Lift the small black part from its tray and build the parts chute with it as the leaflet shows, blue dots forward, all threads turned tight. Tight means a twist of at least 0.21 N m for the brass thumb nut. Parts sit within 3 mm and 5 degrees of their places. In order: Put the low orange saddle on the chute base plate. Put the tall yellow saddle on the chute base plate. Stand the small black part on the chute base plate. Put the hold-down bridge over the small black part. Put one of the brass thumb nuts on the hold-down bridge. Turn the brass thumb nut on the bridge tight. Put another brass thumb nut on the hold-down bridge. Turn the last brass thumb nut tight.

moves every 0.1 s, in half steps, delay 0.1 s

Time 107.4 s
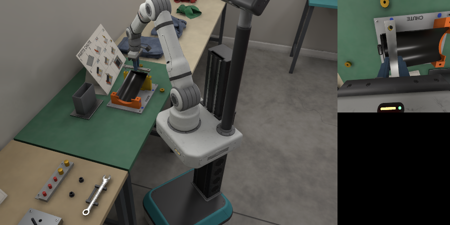C542 R450747627500600499469499405019e487629567

R500506500500502500500
R500514500
R500520500
R500522500
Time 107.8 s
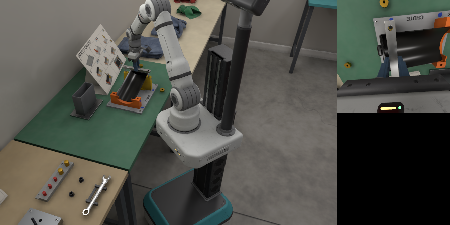C542 R450749628500600499468499405019e486630568

R500522500
R500522500
R500520500
R500518500
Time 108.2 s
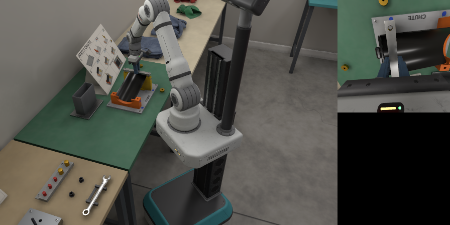C542 R450754628500600499468499405019e485632571

R500512500
hold
hold
R500500500501500502516
hold
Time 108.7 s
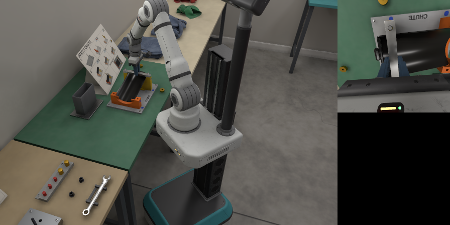C542 R450755628500600499468499405019e485633571

hold
hold
hold
hold
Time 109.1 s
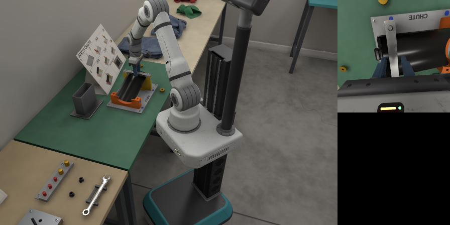C542 R450755628500600499468499405035e485633571

hold
hold
R500482500
R502466499500496500518
R512456496500482500500
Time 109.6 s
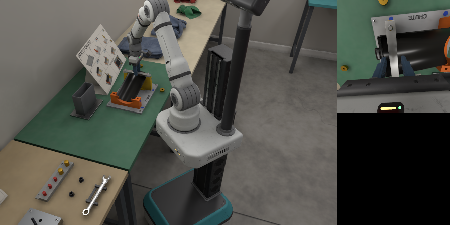C542 R450753628499600500469499405035e485632571

R526460489499466498500
R542462485500442500500
R553466481500422500500
R562472481500412500500
